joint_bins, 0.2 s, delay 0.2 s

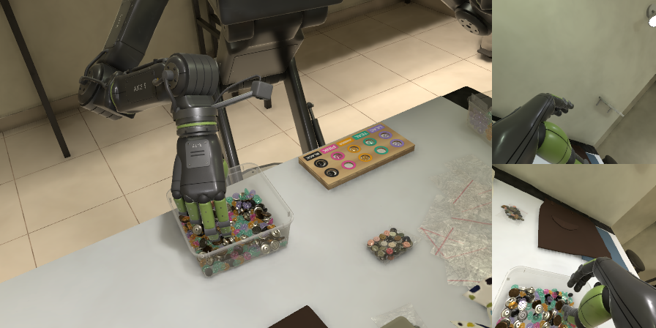R joints 36 37 -29 105 25 -87 46, 548 -259 82, 4 4 -100, 97 -25 2, 29, tips 15 25 124, 24 68 126, 7 69 125, -10 40 66, -21 39 60. L joints 38 39 -16 120 46 -44 89, 544 131 390, 38 -92 -12, -91 -35 -22, 96, tips 15 12 123, 21 -106 124, 4 -106 125, -13 -107 122, -28 -104 102. Torso joints 342. Camera 1066 -311 602, -77 15 -62, 26 96 -9

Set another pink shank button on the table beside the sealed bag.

132 108 126 114 98 103 167 76 128 128 128 128 128 128 128 128 128 128 128 128 128 128 128 128 128 128 128 128 128 128 255 128 128 128 128 128 128 128 128 128 128 128 128 128 128 128 128
